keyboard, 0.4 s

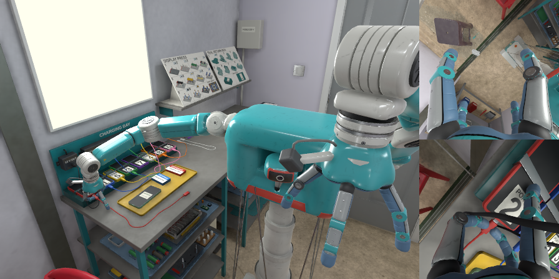R -518 706 918, -16 96 23, 58 -10 81, 6, tips 0 -9 112, 82 0 120, 0 10 112, -85 0 117. L 175 254 273, -1 100 0, -84 -1 55, 126, tips 0 73 123, 73 0 123, 0 -73 123, -73 0 123. Base. Camera 741, -1 42 91, 100 2 0

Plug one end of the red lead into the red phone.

R> a6 r3 w4 i1 j2 x6 thumb 0 2 -1 middle 0 0 -1 ring 5 0 3
